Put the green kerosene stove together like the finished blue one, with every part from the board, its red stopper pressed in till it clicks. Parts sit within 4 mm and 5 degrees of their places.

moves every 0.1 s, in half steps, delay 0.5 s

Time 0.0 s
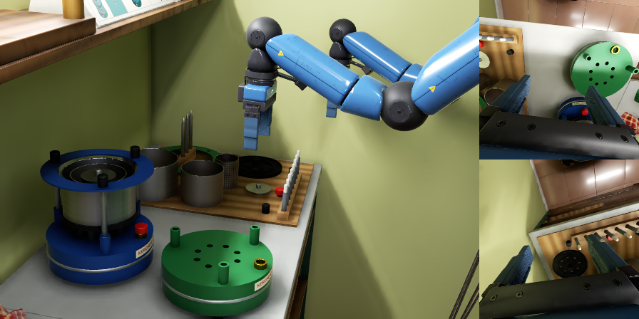C521 R577626677500600500470500405094e639592634 L517612564500600500470500405094e585579532

hold
R503500490501500502500 L507504495501500502500
R508498473501500504500 L518512487501500504500
R514496446501500509500 L539520475503500508500
R522494421504498512460 L562526459503500510500
R531492405505498514460 L576530449504502512500
R533488401505498514460 L582526447504502509500
R533488401503498510500 L582522447503500508500
R534492403501498509500 L582520447502500506500
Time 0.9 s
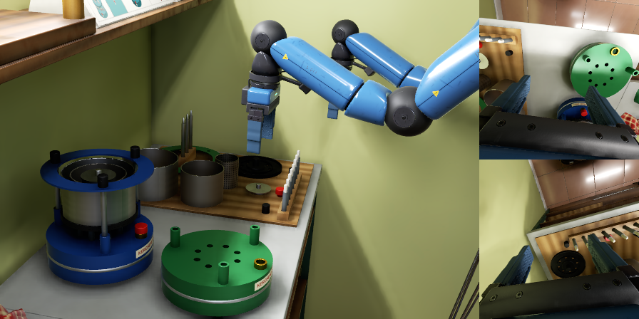C521 R578626674498600500470500405094e641594632 L519614563498600500470500405094e588581531

R534500403500496507500 L584518448501500504500
R535506404501494504500 L584514448
R534516410501494504500 L584512446
R531526419501492504460 L586512444
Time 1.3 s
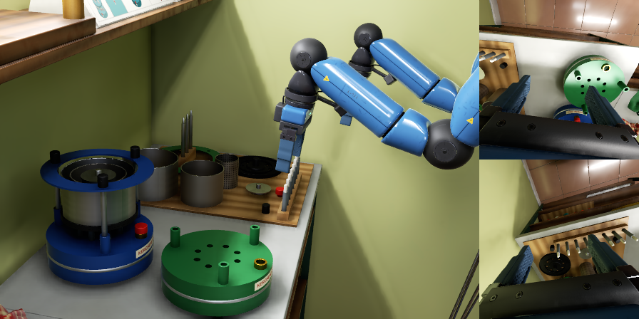C521 R584624653487599504472501404094e654600620 L536620552490599504469500405094e606594522

R524530441500492503460 L586514444499500498500
R515526465500494503468 L585516447498500497500
R505516482 L584520448498500494500
L584526448497500492500
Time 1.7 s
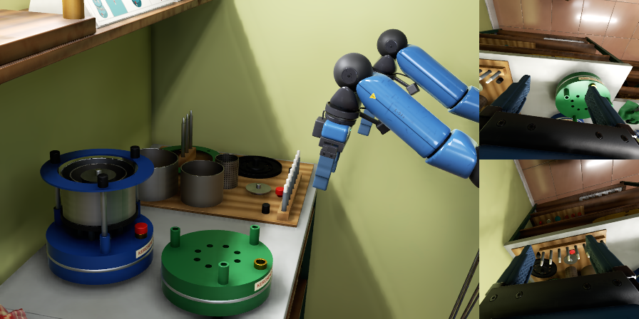C521 R592624632482598505475501403080e669602611 L554624540487599504469500405094e626601513

L576534451497498492500
L564540459497498492500
L545538470497500492500
L526530484
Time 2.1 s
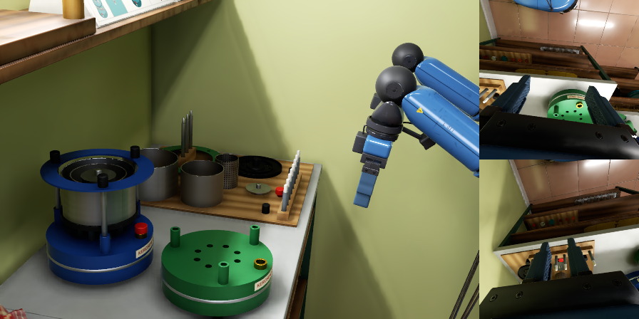C521 R596630620480598505479501402026e682602609 L576628527489599504469500405094e652602503

L510518493
L503508498
hold
hold
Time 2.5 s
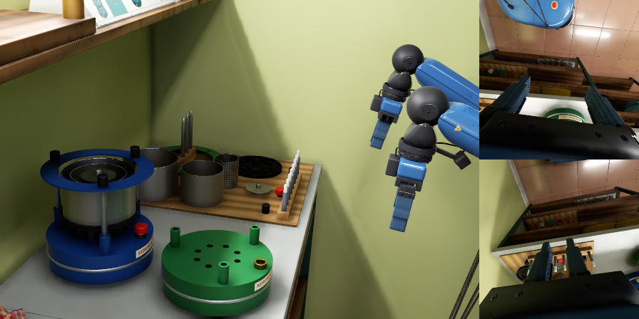C521 R596630620480598505479500402026e682602609 L589635519493600502470500405094e666598501

hold
B502500502
B507500506
B515501511
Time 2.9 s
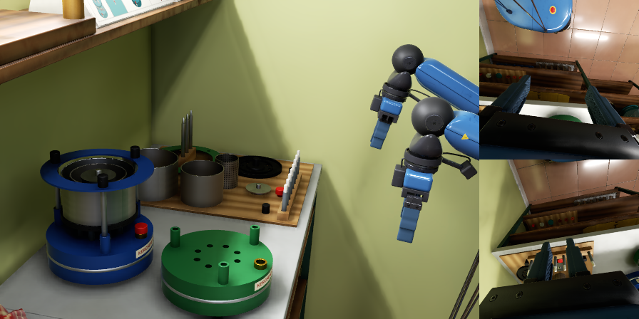C521 R596630620480598505479500402026e682602609 L591638517495600502470500405094e671597501

B523502516
B529502521
B534502525
B537502528
B539503529
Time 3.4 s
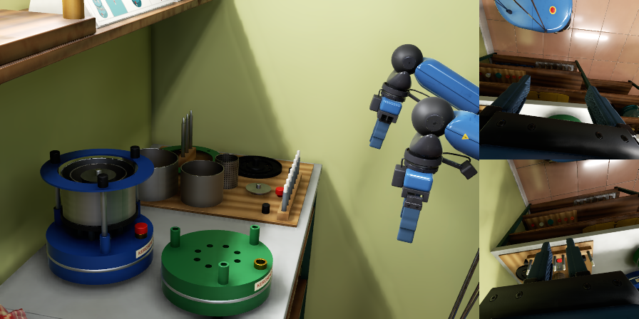C521 R594630620479598505480500402026e678602610 L590638517494600502471500404094e669597501

B539503530
B537503529
B535503527
B531502524
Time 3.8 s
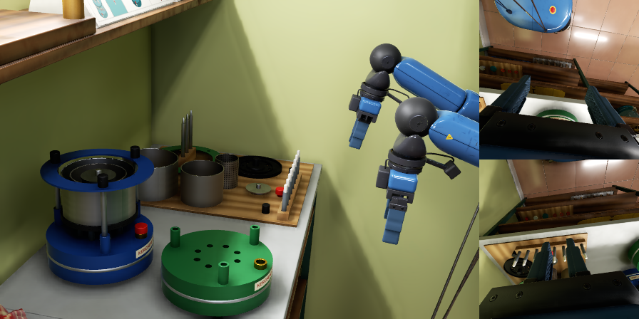C521 R576630617479598503487500401026e660602613 L579638514494600501478500403094e658597504

B527502520
L503498500 B520501515
B513501510
B506500505
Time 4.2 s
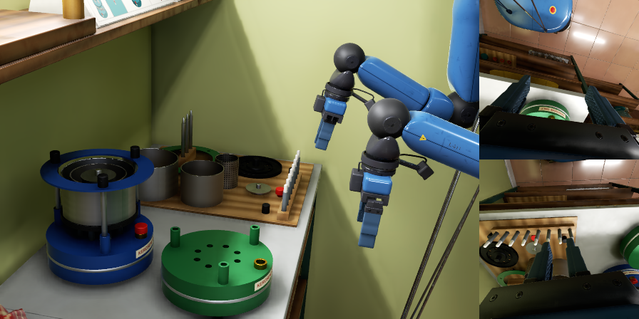C521 R556630612479598501495500400026e643602614 L568638510494600501485500401094e649597506

hold
hold
hold
hold
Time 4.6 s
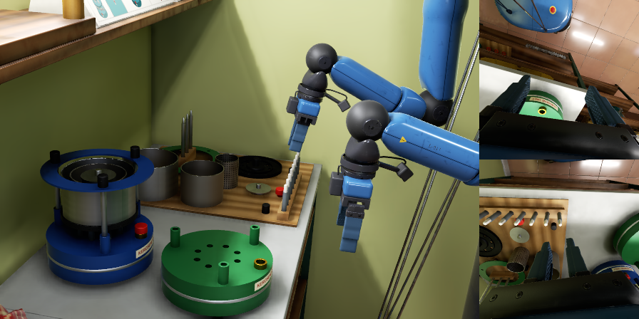C521 R540631607480598500501500400026e627602615 L558638505495600500492500400094e640597507

hold
hold
R500506500e500506500 L500506500e500506500
R503520500e500520500 L503520500e500520500
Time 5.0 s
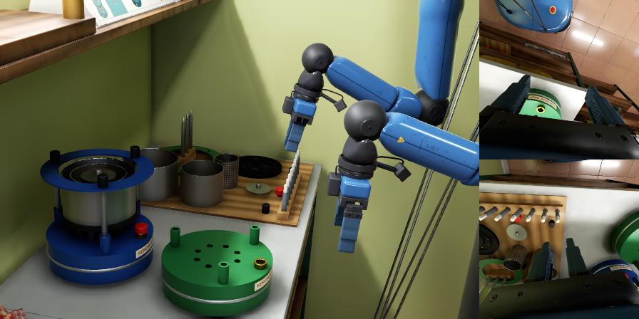C521 R539630606479598500502500400026e625602615 L558638505494600500492500400094e639597507

R503536500e500536500 L503536500e500534500
R500548500e503542500 L500548500e500542500
R500552500e503542500 L499552498e503542500
R500548500e503542500 L500548500e503542500
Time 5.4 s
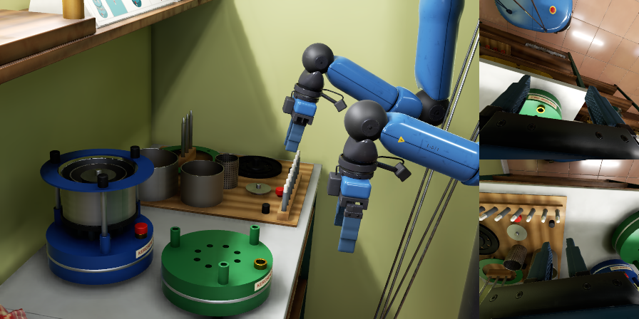C521 R539630606479598500502500400026e625602615 L558638505494600500492500400094e639597507

R500540500e500542500 L500540500e500542500
R500538500e498542501 L500538500e500542500
R500538500e497542500 L500536500e497542500
R500530500e494542499 L500528500e497542500
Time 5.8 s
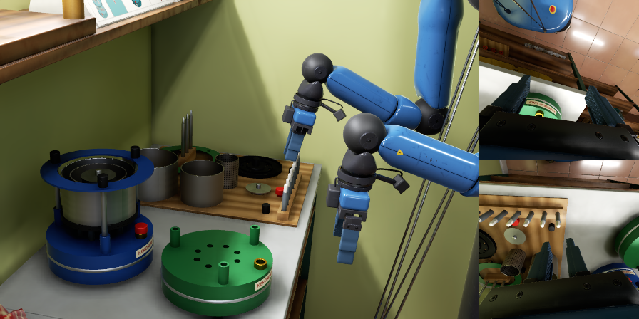C521 R539638607479598500502500400026e626608615 L558646505494600500492500400094e639603507

Re494526499 L500514500e497528500
hold
hold
L500500500
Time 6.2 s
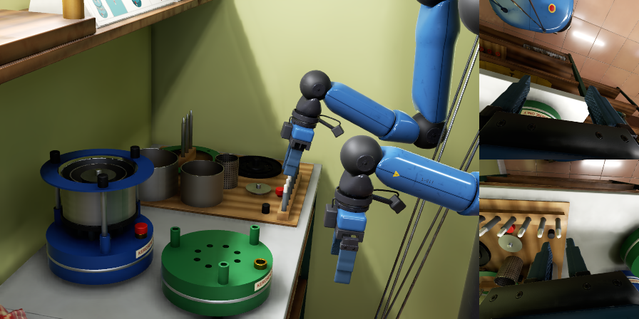C521 R539648607479598500502500400026e626618615 L558656505494600500492500400094e640613507

hold
R500502500
R496510501
R493520500
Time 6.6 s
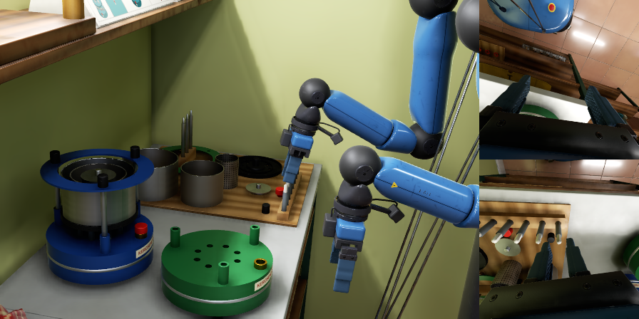C521 R539652607479598500502500400026e625623615 L558659505494600500492500400094e639619507

R494530499
R497540500498498501500
R500546500
R501546502500500500500
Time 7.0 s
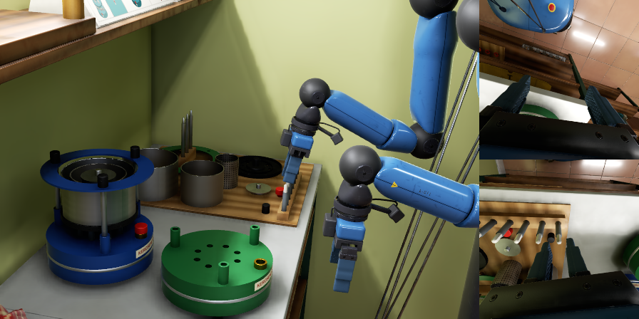C521 R539652607479598500502500400026e625623615 L558659505494600500492500400094e639618507

R501536502
R500522500
R500510500
hold
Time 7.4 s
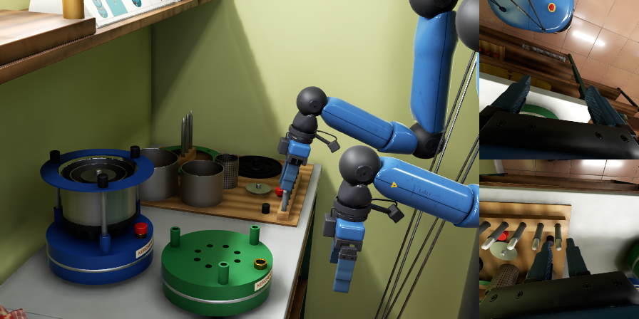C521 R538658606479598499503500400026e627623615 L558659505494600500492500400094e639618507

hold
R500500500500500500474
hold
hold
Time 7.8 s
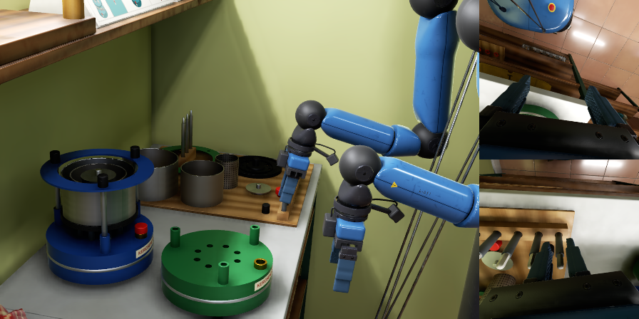C521 R538666607479598499503500400026e628623615 L558659505494600500492500400094e639618507

hold
hold
hold
hold
hold
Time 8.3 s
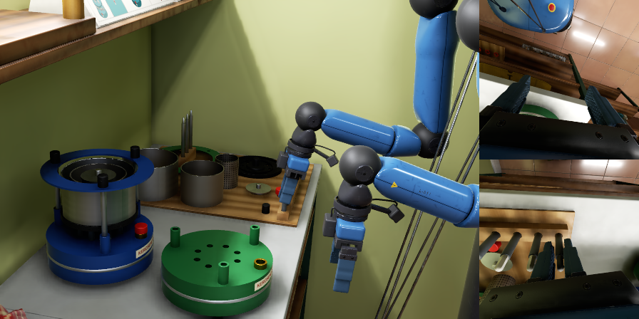C521 R538667607479598499503500400013e629623615 L558659505494600500492500400094e639618507

R500482500
R500462500
R500448500
R498444494
R480448468500496500500
R461456437500492500500
R450466418499490498500
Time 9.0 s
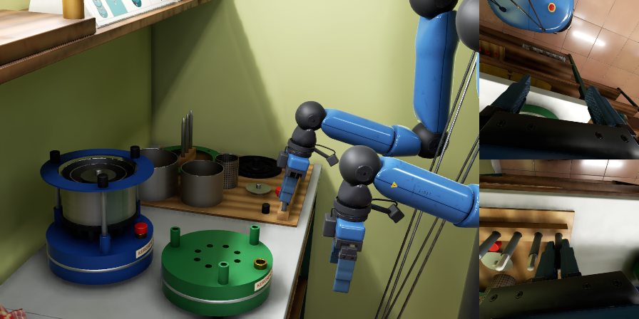C521 R538665607479598499503500400012e628623615 L558659505494600500492500400094e639618507

R444474410499488498500
R443480408500488500500
R444480410500488500500
R447480410498486501500
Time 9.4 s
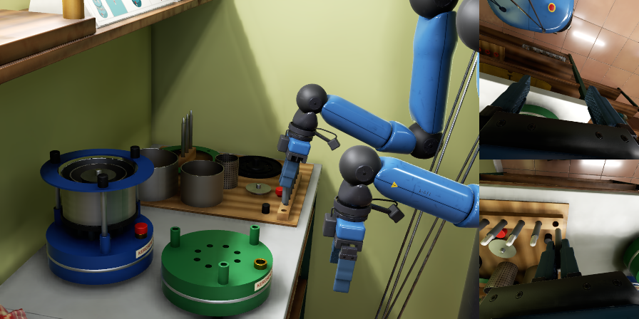C521 R536654604479598499504500400012e623623615 L558659505494600500492500400094e639618507

R445480409498486501500
R445478409498486501500
R445478409498486501500
R445480409498486501500
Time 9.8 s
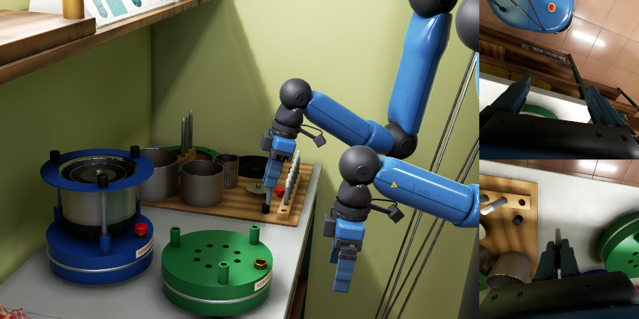C521 R525648585480598498512501401012e605623610 L558659505494600500492500400094e639618507

R447482408500486500500
R447486408500486500500
R447494408498486501500
R447504408498486501500
